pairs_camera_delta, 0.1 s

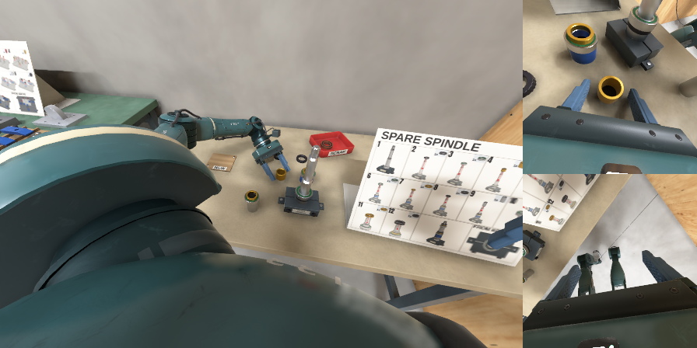R 365 119 205, 0 69 72, 69 52 -50, 110. L 73 -4 679, 50 86 2, -77 46 -44, 68. Base. Head 46 46. Camera 505, 0 -69 -72

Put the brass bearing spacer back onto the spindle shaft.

L: rotation rx=+0.1 ry=+0.0 rz=+0.0 | base forward=+0 left=+0 turn_left=+0.0
